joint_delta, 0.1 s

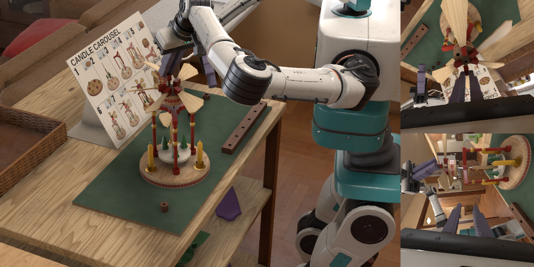R joints 94 42 -124 81 12 71 163, 438 -53 216, -30 94 -12, -17 -18 -97, 32. L joints 113 43 -93 103 -81 69 -161, 529 101 307, 38 -34 -86, 69 73 2, 11. Torso joints 363. Base. Camera 119 1633 1109, 17 -83 -53, -98 -20 0

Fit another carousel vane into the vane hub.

L501498499499500503500497
